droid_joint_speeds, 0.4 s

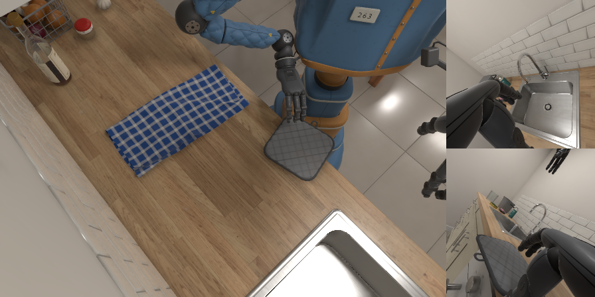R joints 26 58 -109 134 -60 -79 104, 251 -180 58, 49 11 -87, 85 19 50, 80, tips 16 -1 124, 28 95 125, 6 95 125, -17 95 122. L joints 88 -3 -50 75 36 -108 53, 563 -27 452, 1 0 -100, -100 0 -1, 96, tips 17 13 122, 29 -105 124, 6 -107 125, -18 -107 121. Torso joints 536. Camera 784 -379 990, -38 -2 -92, -6 100 0

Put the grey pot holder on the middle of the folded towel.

[-0.09, -0.10, 0.01, -0.27, -0.24, 0.00, 0.20, 0.21, 0.000, 0.008, 0.000, 0.001, -0.004, 0.000, 0.000, -0.003, 0.000, -0.001, -0.004, -0.002, 0.00, 0.00, 0.00, 0.00, 0.00, 0.00, 0.00, 0.00, 0.000, 0.000, 0.000, 0.000, 0.000, 0.000, 0.000, 0.000, 0.000, 0.000, 0.000, 0.000, 0.000]
